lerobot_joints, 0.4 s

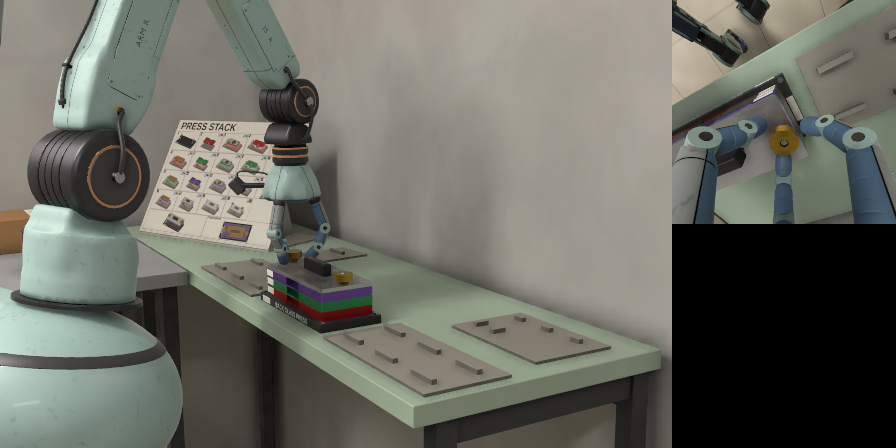R joints 2 8 127 1 34 -13, 342 -12 80, 0 0 -100, 98 18 0, 39, tips 0 -28 147, 24 14 146, -24 13 146. Torso joints 206. Base. Camera -693 -953 374, 76 62 -17, 63 -78 -2
{"j1.pos": 2.0, "j2.pos": 7.6, "j3.pos": 127.5, "j4.pos": 0.8, "j5.pos": 34.4, "j6.pos": -12.9, "grip.pos": 27, "thumb_x.pos": 0.0, "thumb_y.pos": -27.7, "thumb_z.pos": 146.5, "index_x.pos": 23.7, "index_y.pos": 13.5, "index_z.pos": 146.5, "middle_x.pos": -24.2, "middle_y.pos": 13.4, "middle_z.pos": 146.3, "t1.pos": 205.8, "forward.pos": 0.0, "left.pos": 0.0, "turn_left.pos": 0.0}

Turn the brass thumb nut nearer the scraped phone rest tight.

{"j1.pos": 1.9, "j2.pos": 7.8, "j3.pos": 127.1, "j4.pos": 0.5, "j5.pos": 35.1, "j6.pos": -64.3, "grip.pos": 28, "thumb_x.pos": 0.0, "thumb_y.pos": -28.4, "thumb_z.pos": 146.5, "index_x.pos": 24.2, "index_y.pos": 13.9, "index_z.pos": 146.3, "middle_x.pos": -24.2, "middle_y.pos": 13.5, "middle_z.pos": 146.3, "t1.pos": 205.8, "forward.pos": -0.1, "left.pos": 0.0, "turn_left.pos": 0.0}
